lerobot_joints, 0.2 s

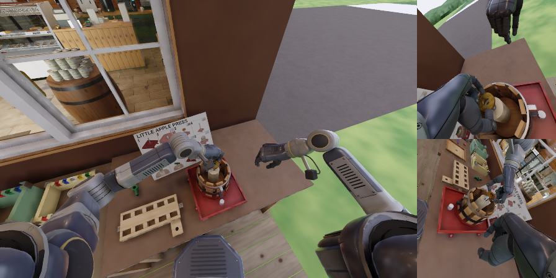R joints 81 60 -86 105 89 -75 -59, 408 -246 271, 10 -2 -99, 26 97 1, 14, tips 15 26 124, 15 67 125, 7 43 74, -10 40 66, -22 39 60. L joints 31 51 -83 100 50 -64 17, 432 -37 240, -12 -10 -99, -66 75 1, 21, tips 17 -22 107, 17 -71 108, 6 -45 65, -10 -42 58, -22 -41 53. Torso joints 723. Base. Camera 111 -3 801, 65 -2 -76, -2 -100 0
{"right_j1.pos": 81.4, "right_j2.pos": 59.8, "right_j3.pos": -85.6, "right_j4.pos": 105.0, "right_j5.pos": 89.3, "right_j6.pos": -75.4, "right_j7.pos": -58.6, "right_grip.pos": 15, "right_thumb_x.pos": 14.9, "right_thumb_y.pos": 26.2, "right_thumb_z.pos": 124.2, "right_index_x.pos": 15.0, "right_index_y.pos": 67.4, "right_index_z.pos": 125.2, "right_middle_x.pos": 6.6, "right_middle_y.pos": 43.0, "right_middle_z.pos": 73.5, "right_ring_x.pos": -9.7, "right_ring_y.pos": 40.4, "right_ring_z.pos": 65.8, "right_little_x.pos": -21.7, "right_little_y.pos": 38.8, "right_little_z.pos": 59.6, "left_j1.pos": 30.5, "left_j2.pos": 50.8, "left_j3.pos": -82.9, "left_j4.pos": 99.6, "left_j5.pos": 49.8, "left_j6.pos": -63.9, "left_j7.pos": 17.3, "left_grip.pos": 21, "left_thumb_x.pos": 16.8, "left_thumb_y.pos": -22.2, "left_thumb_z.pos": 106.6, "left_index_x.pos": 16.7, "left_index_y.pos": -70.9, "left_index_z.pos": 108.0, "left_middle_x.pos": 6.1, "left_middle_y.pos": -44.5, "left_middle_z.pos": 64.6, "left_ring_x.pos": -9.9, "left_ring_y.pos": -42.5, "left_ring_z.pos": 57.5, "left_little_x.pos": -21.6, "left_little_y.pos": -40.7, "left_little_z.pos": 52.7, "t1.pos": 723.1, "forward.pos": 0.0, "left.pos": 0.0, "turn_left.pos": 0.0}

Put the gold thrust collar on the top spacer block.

{"right_j1.pos": 81.4, "right_j2.pos": 59.8, "right_j3.pos": -85.6, "right_j4.pos": 105.0, "right_j5.pos": 89.3, "right_j6.pos": -75.4, "right_j7.pos": -58.6, "right_grip.pos": 15, "right_thumb_x.pos": 14.9, "right_thumb_y.pos": 26.0, "right_thumb_z.pos": 124.6, "right_index_x.pos": 15.0, "right_index_y.pos": 67.8, "right_index_z.pos": 125.0, "right_middle_x.pos": 6.5, "right_middle_y.pos": 43.6, "right_middle_z.pos": 73.2, "right_ring_x.pos": -9.7, "right_ring_y.pos": 40.4, "right_ring_z.pos": 65.3, "right_little_x.pos": -21.5, "right_little_y.pos": 38.8, "right_little_z.pos": 59.7, "left_j1.pos": 31.0, "left_j2.pos": 50.5, "left_j3.pos": -82.9, "left_j4.pos": 99.2, "left_j5.pos": 50.7, "left_j6.pos": -63.5, "left_j7.pos": 16.5, "left_grip.pos": 6, "left_thumb_x.pos": 16.9, "left_thumb_y.pos": -25.1, "left_thumb_z.pos": 105.6, "left_index_x.pos": 17.0, "left_index_y.pos": -67.0, "left_index_z.pos": 107.0, "left_middle_x.pos": 6.1, "left_middle_y.pos": -44.5, "left_middle_z.pos": 65.2, "left_ring_x.pos": -9.9, "left_ring_y.pos": -42.6, "left_ring_z.pos": 57.2, "left_little_x.pos": -21.3, "left_little_y.pos": -40.7, "left_little_z.pos": 52.7, "t1.pos": 723.1, "forward.pos": 0.0, "left.pos": 0.0, "turn_left.pos": 0.0}
